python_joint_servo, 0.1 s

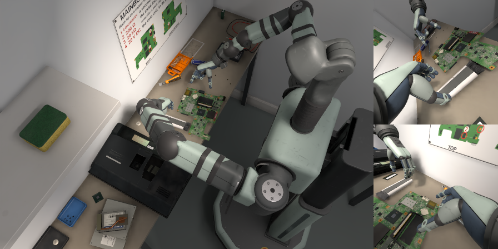R joints 115 70 36 110 11 -5 -47, 481 -240 832, -8 58 -81, 99 11 -2, 54, tips 13 -6 105, 13 84 105, 5 37 63, -9 34 56. L joints 101 2 44 61 8 -40 -83, 549 -48 816, -9 0 -100, -6 100 0, 56, tips 13 -5 105, 18 -73 105, 3 -74 105, -10 -74 102. Torso joints 674. Base. Camera 130 523 1971, 24 -42 -87, -90 -44 -4
right.servo_j([2.016, 1.223, 0.626, 1.928, 0.190, -0.090, -0.815])
right.gripper.move(0.054)
right.move_thumb(0.013, -0.006, 0.105)
right.move_index(0.013, 0.084, 0.105)
right.move_middle(0.005, 0.037, 0.063)
right.move_ring(-0.009, 0.034, 0.056)
left.servo_j([1.758, 0.043, 0.763, 1.072, 0.139, -0.703, -1.453])
left.gripper.move(0.056)
left.move_thumb(0.013, -0.005, 0.105)
left.move_index(0.018, -0.073, 0.105)
left.move_middle(0.003, -0.074, 0.105)
left.move_ring(-0.010, -0.074, 0.102)
torso.move(0.674)
base.move(0.000, 0.000, 0.000)

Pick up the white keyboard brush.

right.servo_j([2.017, 1.224, 0.625, 1.928, 0.191, -0.089, -0.814])
right.move_index(0.013, 0.085, 0.105)
right.move_ring(-0.009, 0.033, 0.055)
left.servo_j([1.762, 0.047, 0.763, 1.082, 0.139, -0.698, -1.453])
left.move_thumb(0.013, -0.004, 0.105)
left.move_index(0.018, -0.073, 0.106)
left.move_middle(0.003, -0.073, 0.105)
